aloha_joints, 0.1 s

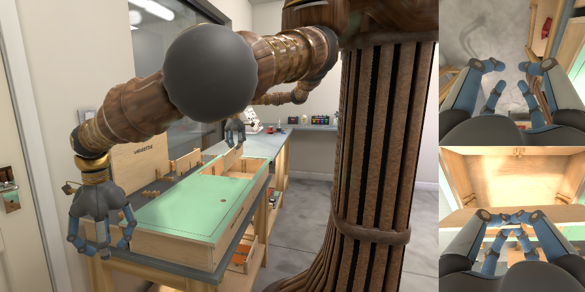R joints 85 74 -100 122 72 -90 -6, 508 -434 120, 0 1 -100, 71 70 1, 8, tips 0 -15 175, 11 -4 174, -2 13 175, -13 3 175. L joints 81 82 -108 105 77 -75 161, 562 531 72, 0 0 -100, 71 -71 0, 47, tips 0 33 179, 34 0 179, 0 -33 179, -34 0 179. Torso joints 400. Base. Camera 77 938 452, 36 -91 -22, -93 -36 -3
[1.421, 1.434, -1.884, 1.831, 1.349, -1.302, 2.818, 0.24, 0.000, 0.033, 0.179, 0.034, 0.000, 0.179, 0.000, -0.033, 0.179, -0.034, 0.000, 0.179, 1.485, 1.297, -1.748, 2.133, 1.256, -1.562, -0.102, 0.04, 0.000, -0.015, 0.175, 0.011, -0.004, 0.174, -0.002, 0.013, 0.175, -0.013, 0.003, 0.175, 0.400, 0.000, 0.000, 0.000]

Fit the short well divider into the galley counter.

[1.421, 1.435, -1.884, 1.832, 1.349, -1.302, 2.819, 0.24, 0.000, 0.033, 0.179, 0.033, 0.000, 0.179, 0.000, -0.033, 0.179, -0.033, 0.000, 0.178, 1.503, 1.276, -1.768, 2.126, 1.228, -1.543, -0.099, 0.00, -0.003, 0.012, 0.154, -0.020, 0.020, 0.147, 0.008, -0.025, 0.143, 0.024, -0.019, 0.142, 0.400, 0.000, 0.000, 0.000]
